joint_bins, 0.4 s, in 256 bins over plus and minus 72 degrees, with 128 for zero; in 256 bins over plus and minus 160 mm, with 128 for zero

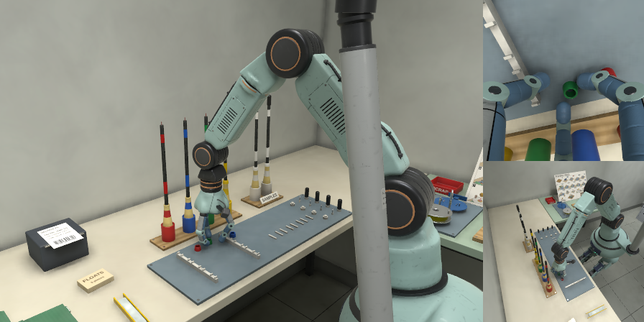R joints -12 26 109 -4 34 -27, 431 101 20, 0 0 -100, 74 68 0, 34, tips 0 -25 147, 22 13 146, -22 13 146. Torso joints 161. Base. Camera -342 762 603, 67 -67 -33, -71 -71 1

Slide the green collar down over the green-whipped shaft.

128 129 128 128 127 128 54 128 128 128 126 126 129 131 126 129 128 128 128 128
